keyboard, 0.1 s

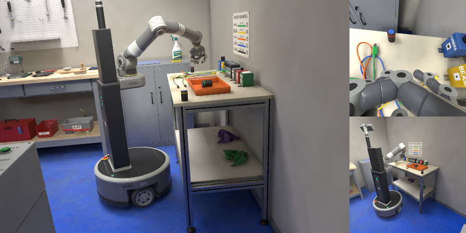R 179 309 2420, 12 76 64, 99 -15 -1, 16, tips 0 -17 167, 30 -53 61, 0 22 178, -30 -54 60. Base. Camera 1274, -2 30 95, 100 8 0

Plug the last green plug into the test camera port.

> a25 f2 w8 k1 j2 x1
